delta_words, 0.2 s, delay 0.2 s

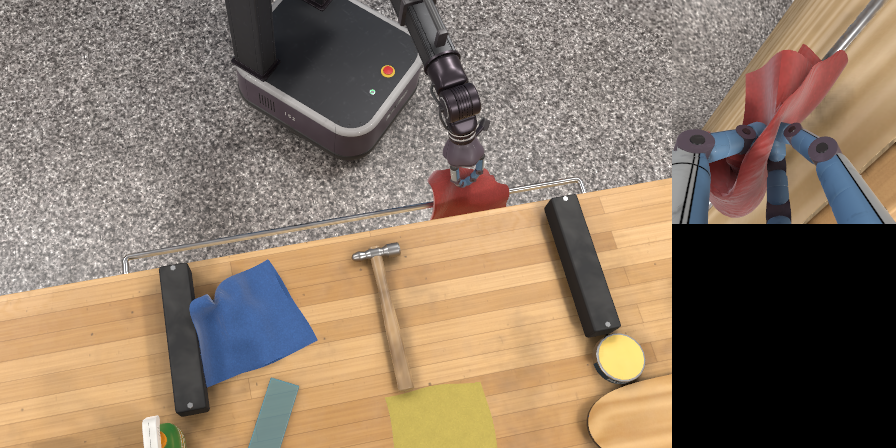R 346 1585 732, 20 92 -33, 34 -38 -86, 14, tips 0 -25 143, 7 -9 146, -2 -8 145. Camera 2419, 2 93 37, 100 -3 0

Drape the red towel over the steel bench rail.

R right 1 near 4 tipleft 2 open 21t500508497i468494477m528493479
